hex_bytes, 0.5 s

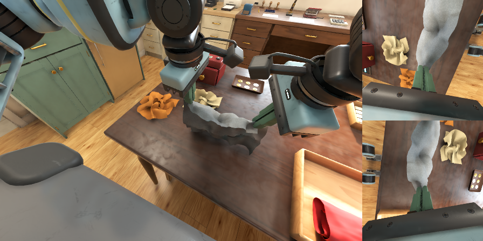R 177 234 192, -8 95 30, 8 -29 95, 2. L 23 234 275, 12 97 19, -52 23 -82, 2. Base. Head 25 50. Camera 424, 0 77 64, 100 0 0

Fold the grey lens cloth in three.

554A4563673178B83CFBB99B4846B08DB7FB7C1F32800800800800800
